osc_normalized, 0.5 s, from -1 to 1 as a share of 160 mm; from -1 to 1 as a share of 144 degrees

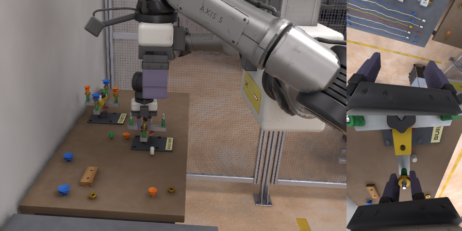R 421 -237 981, 0 0 -100, -100 -5 0, 25. L 380 440 1386, 0 0 -100, 0 -100 0, 94. Base. Camera 379 1058 1592, -5 -92 -40, -100 4 4

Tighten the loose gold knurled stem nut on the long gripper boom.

[0.002, 0.001, -0.001, 0.000, 0.000, -0.019, 0.15, 0.000, 0.000, 0.000, 0.000, 0.000, 0.000, -1.00, 0.000, 0.000, 0.000]
